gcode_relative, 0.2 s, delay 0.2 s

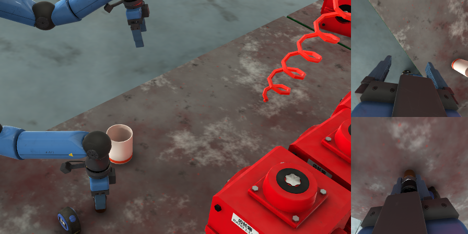R 690 -305 46, 0 0 -100, 24 -97 0, 36. L 750 282 242, 22 0 -98, 0 -100 0, 94. Camera 868 -1159 1139, 2 75 -66, 100 4 7

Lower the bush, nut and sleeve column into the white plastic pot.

T1 G91 G1 X8.2 Y33.1 Z29.6 A0.0 B0.0 C3.2 S25.5
